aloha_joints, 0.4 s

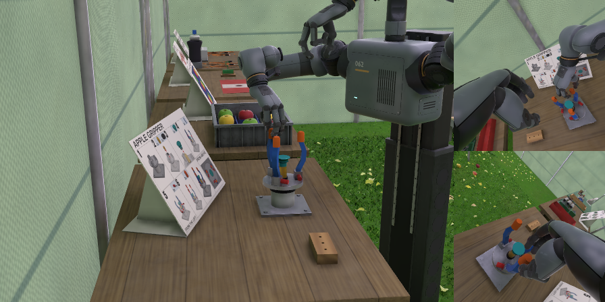R joints 48 65 -35 126 97 -72 -14, 470 -84 1086, -4 -2 -100, 17 99 -3, 33, tips 17 22 123, 26 72 124, 6 71 125, -13 41 66. L joints 135 80 -92 114 -69 72 -137, 418 49 1322, 0 0 -100, -94 35 -1, 32, tips 17 -22 123, 26 -71 124, 6 -71 124, -13 -40 67. Torso joints 703. Base. Camera 1452 1181 1510, -52 -80 -29, -84 55 -2
[2.365, 1.404, -1.609, 1.986, -1.205, 1.260, -2.393, 0.34, 0.017, -0.022, 0.123, 0.026, -0.071, 0.124, 0.006, -0.071, 0.124, -0.013, -0.040, 0.067, 0.845, 1.133, -0.616, 2.202, 1.701, -1.262, -0.247, 0.34, 0.017, 0.022, 0.123, 0.026, 0.072, 0.124, 0.006, 0.071, 0.125, -0.013, 0.041, 0.066, 0.703, 0.000, 0.000, 0.000]

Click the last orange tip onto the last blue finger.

[2.365, 1.404, -1.609, 1.986, -1.205, 1.260, -2.393, 0.34, 0.017, -0.022, 0.123, 0.026, -0.071, 0.124, 0.006, -0.071, 0.124, -0.013, -0.040, 0.067, 0.888, 1.133, -0.584, 2.191, 1.746, -1.302, -0.227, 0.34, 0.017, 0.021, 0.123, 0.025, 0.072, 0.124, 0.006, 0.071, 0.125, -0.013, 0.041, 0.066, 0.703, 0.000, 0.000, 0.000]
